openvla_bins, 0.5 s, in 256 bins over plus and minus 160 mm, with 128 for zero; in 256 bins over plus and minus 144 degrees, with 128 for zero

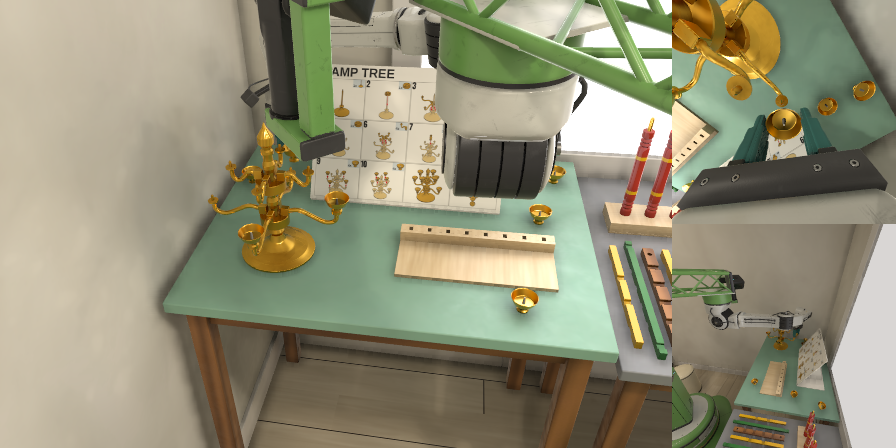R -89 -158 1250, 3 83 55, -74 -35 57, 46. Base. Camera 765, -4 -81 -59

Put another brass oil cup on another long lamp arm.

122 140 125 128 128 128 97 128 128 128
